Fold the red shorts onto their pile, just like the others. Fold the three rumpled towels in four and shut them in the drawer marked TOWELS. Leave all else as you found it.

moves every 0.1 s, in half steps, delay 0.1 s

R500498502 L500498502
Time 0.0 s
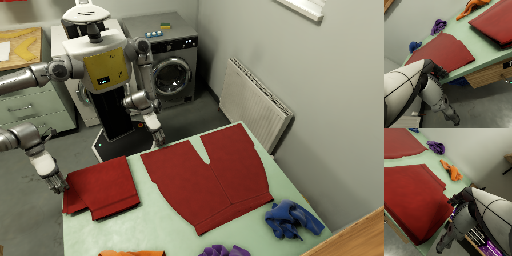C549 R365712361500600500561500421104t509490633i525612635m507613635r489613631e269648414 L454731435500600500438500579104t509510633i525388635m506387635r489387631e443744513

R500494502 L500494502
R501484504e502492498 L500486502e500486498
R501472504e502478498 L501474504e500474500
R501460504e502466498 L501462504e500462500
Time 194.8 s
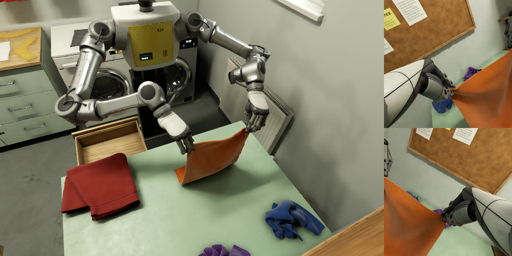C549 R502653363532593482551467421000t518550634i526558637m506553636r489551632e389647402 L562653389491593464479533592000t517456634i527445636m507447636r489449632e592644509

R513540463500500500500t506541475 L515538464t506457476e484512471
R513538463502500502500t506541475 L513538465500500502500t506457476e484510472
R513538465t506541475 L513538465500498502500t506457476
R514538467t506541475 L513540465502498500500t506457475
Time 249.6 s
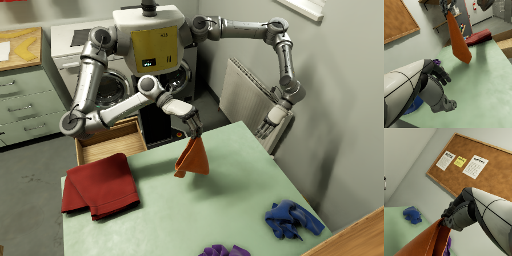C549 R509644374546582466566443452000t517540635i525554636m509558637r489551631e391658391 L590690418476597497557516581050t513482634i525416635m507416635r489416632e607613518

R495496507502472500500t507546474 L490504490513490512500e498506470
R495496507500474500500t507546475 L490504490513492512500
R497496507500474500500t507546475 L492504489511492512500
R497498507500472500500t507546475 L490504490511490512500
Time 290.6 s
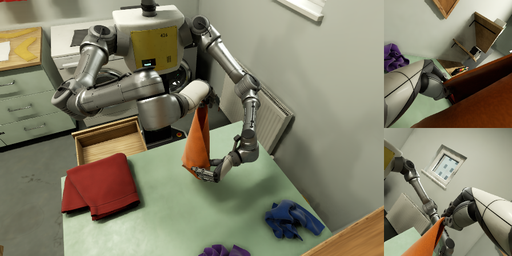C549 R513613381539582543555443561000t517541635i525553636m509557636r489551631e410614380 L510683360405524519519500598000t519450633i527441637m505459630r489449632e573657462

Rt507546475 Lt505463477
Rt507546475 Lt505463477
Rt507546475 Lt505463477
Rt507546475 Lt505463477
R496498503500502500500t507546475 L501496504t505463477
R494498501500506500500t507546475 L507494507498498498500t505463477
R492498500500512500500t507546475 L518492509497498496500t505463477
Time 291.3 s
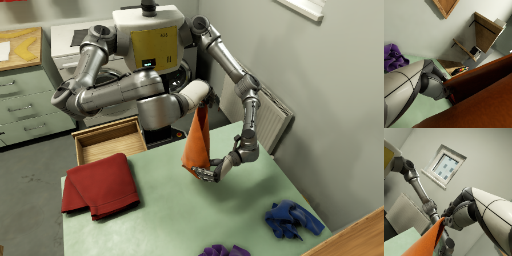C549 R513613381539582542555443560000t517541635i525553636m509557636r489551631e409614380 L510683360405524519519500598000t519450633i527441637m505459630r489449632e573657462

R489498498500516500500t507546475 L527490511497496496500t505463477
R487500498500520500500t507546475 L533488512497496494500t505463477
R487500496500524500500t507546475 L537486513497496494500t505463477e521484514
R487500496500526500500t507546475e449496500 L540482515497494494500t505463477
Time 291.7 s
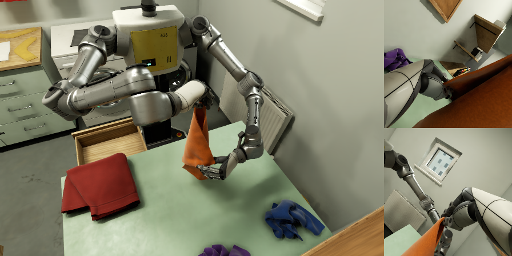C549 R511614379544582537563443553000t517541635i525554636m509557636r489551631e403615380 L517682362405528516517502599000t519450633i527441637m505459630r489449632e577656465

R485500495500528498500t507546474 L540480515496494493500t505463477
R485500497500528498500t507546474 L538478517496496493500t505463477
R485500497500526500500t507546474 L536478517496496493500t505463477
R487500496500526500500t507546474 L536478517497494494500t505463477
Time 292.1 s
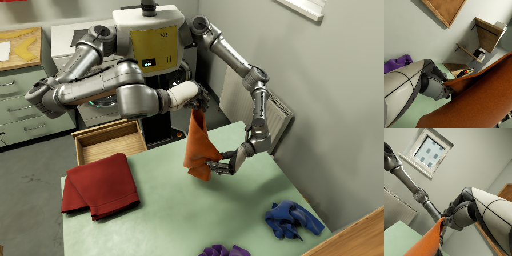C549 R509614378550582528572443540000t517541635i525554636m509557636r489551631e391613381 L525678365406533511513503599000t519450633i527441637m505459630r489449632e583651470

R489500496500526500500t507546474 L536476517497494494500t505463477
R487502496500526500500t507546474 L536474517496494493500t505463477
R487500494500526500500t507546474 L536470519494494489500t505463477
R487502494500526502500t507546474e465464511 L535468522493494485500t505463477
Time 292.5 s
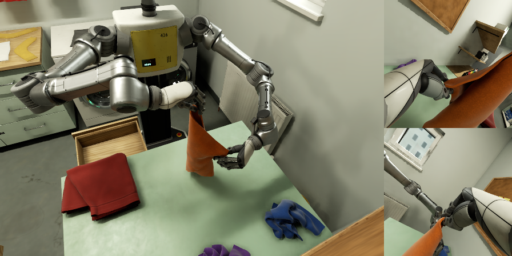C549 R507615376554582518578443525000t517541635i525554636m509556636r489551631e381610383 L533674367408538506509505599000t519450633i527441637m505459630r489449632e589648476

R487502494502526502500t507546474 L533466522492492481500t505463477e530458529
R487502494502526502500t507546475 L533462524490492482500t505463477e530450531
R487502494502526502500t507546475m497486493 L533458524490492482500t505463477e529448533
R487502494502528502500t507545475 L533456524492492481500t505463477e525452532
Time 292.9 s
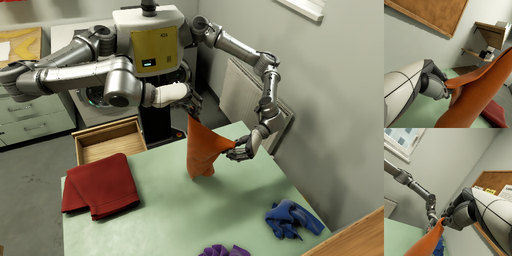C549 R504615373555583510582444509000t517541635i525554636m508555635r489551631e373602386 L541667371413550498504511599000t519450633i527441637m505459630r489449632e596639484

R487504494502528502500t507545474 L531454524492492479500t505463477e523450532
R487502494502526502500t506545474 L529452525492492479500t505463477e521446533
R489504496502524502500t506543475i492473486 L529452525492492481500t505463477e519444535
R489506498502526502500t506542476 L527452525490492482500t505463477
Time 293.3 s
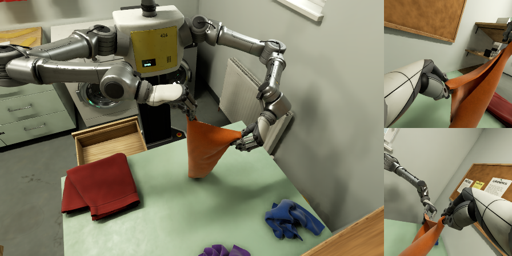C549 R502616371555583502583445494000t518544634i526555636m506546631r489551631e367591390 L547660375421560491500515599000t519450633i527441637m505459630r489449632e602627492

R491506496502526502500t505540477 L525454524490492482500t505463477
R493504495502526502500t505540477 L521454522492492481500t505463477
R493504497502526502500t505540477 L518454521492492479500t505463477
R495504497502526502500t505540477 L516456521492492479500t505463477
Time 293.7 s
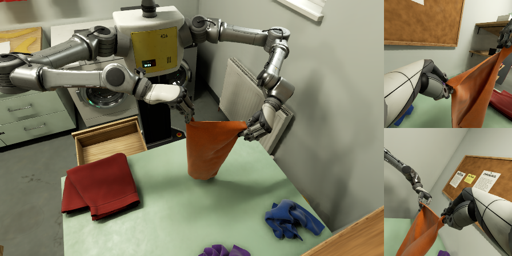C549 R501618370553584492581447476000t518546634i527557636m506546631r489551631e365598390 L554650380431570481496523597000t519449633i527441637m505459630r489449632e605615500

R497504496504526499500t505540476 L514458520492490479500t505463477
R497504496504526499500t505540476 L512460518494488479500t505463477
R497504496504524501500t505540476 L508462519494486479500t505463477
R497506496504524501500t505540476 L506460519492486479500t505463477
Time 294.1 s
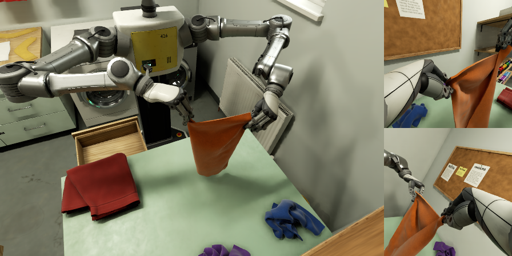C549 R500619368551585485575448460000t518547634i527557637m506546631r489551631e367605388 L558642383445579473493528596000t519449633i527440637m505459630r489449632e605604506

R498504500504524501500t505539476 L502462522492486479500t505464477
R500506498504524501500t505539476 L504462522494486479500t505464478
R499506496504524501500t505539476 L503464518494486479500t505464478
R499508494504524501500t505539477 L503464516492488479500t505464478
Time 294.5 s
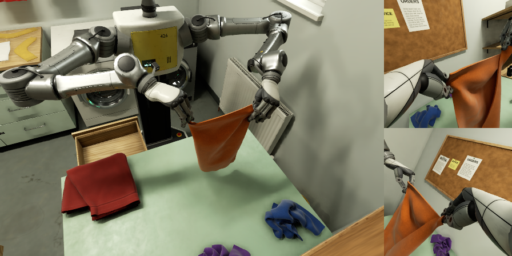C549 R500620367547586480568450446000t518547634i527557637m506546631r489551631e371608386 L560634387461584464488534593000t519449633i527440637m505459630r489449632e606602512

R499508496504524501500t505539477 L501464516492488479500t505464478
R500506498504522501500t505539477 L500464518494486479500t505464478
R500504500504522501500t505539477 L497466517494486481500t505464478e500488502
R498504498504520501500t505539477 L497470515495490483500t505464478
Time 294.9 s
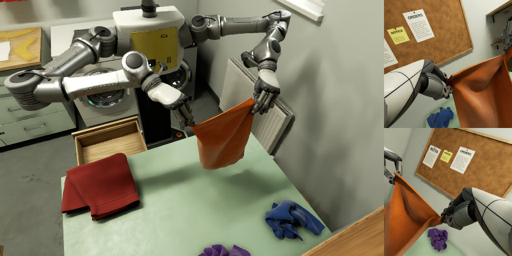C549 R500622366543587476558453434000t518547634i527557637m506546631r489551631e376609385 L561627389478587456484541590000t519449633i527440637m505459630r489449632e606602515

R500504498502516502500t505539477 L496476511495492487500t505464478
R500504498502510502500t505539477 L495486507498494490500t505464478
Rt505539477 L496492503t505464478
R496498501500502500500t505539477 Lt505464478
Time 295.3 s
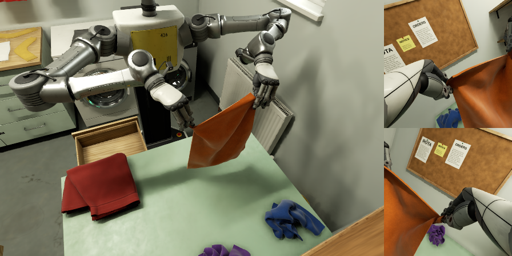C549 R500623365540588474551455427000t518547634i527557637m506546631r489551631e380609383 L562623391488587453483545588000t519449633i527440637m505459630r489449632e606600516

Rt505539477 Lt505464478
R496498503t505539477 Lt505464478
Rt505539477 Lt505464478
R498498502t505539477 Lt505464478
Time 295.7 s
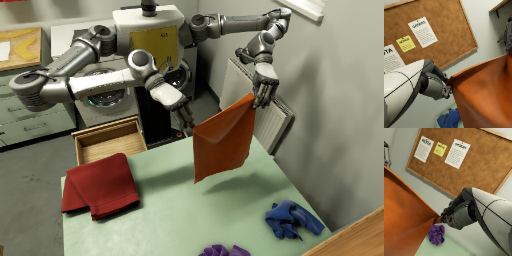C549 R500623365540588473551455427000t518547634i527557637m506546631r489551631e380609383 L562623391488587453483545588000t519449633i527440637m505459630r489449632e606599516

Rt505539477 Lt505464478
Rt505539477 Lt505464478
Rt505539477 Lt505464478
Rt505539477 Lt505464478
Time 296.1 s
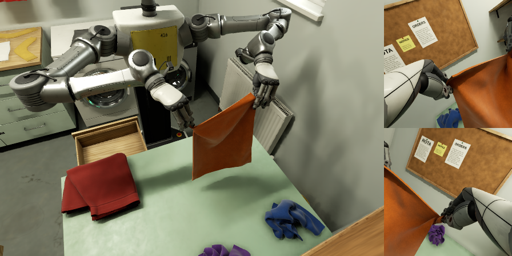C549 R500623365540588473551455427000t518547634i527557637m506546631r489551631e380609383 L562623391488587453483545588000t519449633i527440637m505459630r489449632e606599516

Rt505539477 Lt505464478
Rt505539477 Lt505464478
Rt505539477 Lt505464478
Rt505539477 Lt505464478
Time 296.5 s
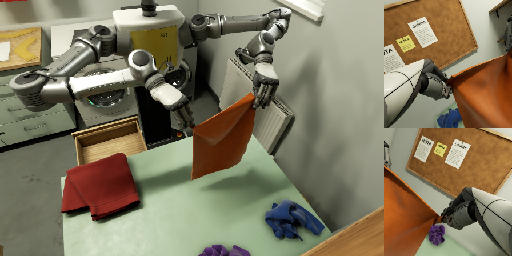C549 R500623365540588473551455427000t518547634i527557637m506546631r489551631e380609383 L562623391488587453483545588000t519449633i527440637m505459630r489449632e606599516

Rt505539477 Lt505464478
Rt505539477 Lt505464478
Rt505539477 Lt505464478
Rt505539477 Lt505464478
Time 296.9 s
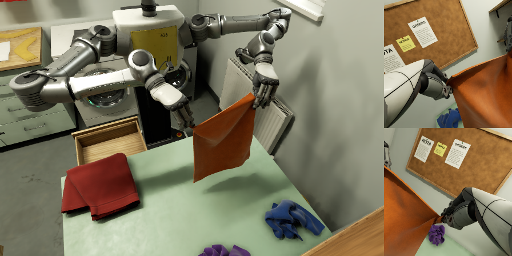C549 R500623365540588473551455427000t518547634i527557637m506546631r489551631e380609383 L562623391488587453483545588000t519449633i527440637m505459630r489449632e606599516

Rt505539477 Lt505464478
Rt505539477 Lt505464478
Rt505539477 Lt505464478
Rt505539477 Lt505464478
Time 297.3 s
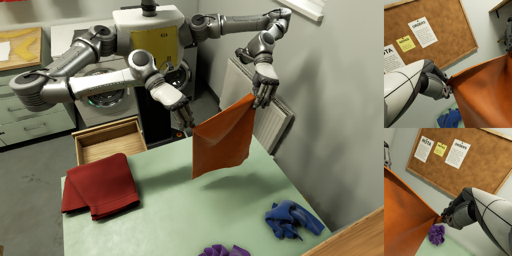C549 R500623365540588473551455427000t518547634i527557637m506546631r489551631e380609383 L562623391488587453483545588000t519449633i527440637m505459630r489449632e606599516

Rt505539477 Lt505464478
Rt505539477 Lt505464478
Rt505539477 Lt505464478
Rt505539477 Lt505464478
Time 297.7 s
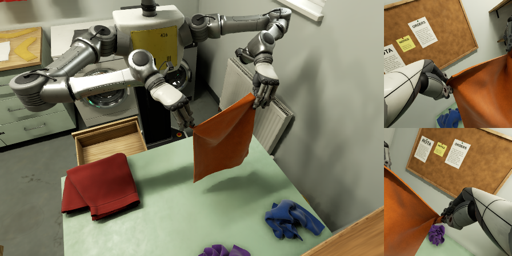C549 R500623365540588473551455427000t518547634i527557637m506546631r489551631e380609383 L562623391488587453483545588000t519449633i527440637m505459630r489449632e606599516

Rt505539477 Lt505464478
Rt505539477 Lt505464478
Rt505539477 Lt505464478
Rt505539477 Lt505464478
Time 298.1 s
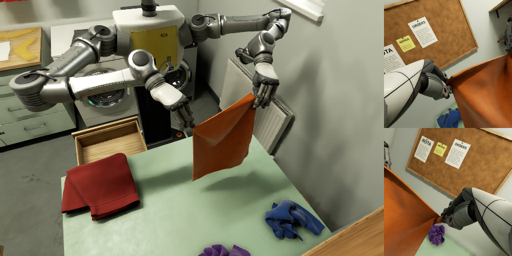C549 R500623365540588473551455427000t518547634i527557637m506546631r489551631e380609383 L562623391488587453483545588000t519449633i527440637m505459630r489449632e606599516

Rt505539477 Lt505464478
Rt505539477 Lt505464478
Rt505539477 Lt505464478
Rt505539477 Lt505464478
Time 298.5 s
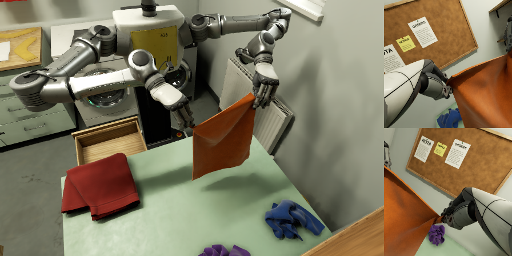C549 R500623365540588473551455427000t518547634i527557637m506546631r489551631e380609383 L562623391488587453483545588000t519449633i527440637m505459630r489449632e606599516

Rt505539477 Lt505464478
Rt505539477 Lt505464478
Rt505539477 Lt505464478
Rt505539477 Lt505464478
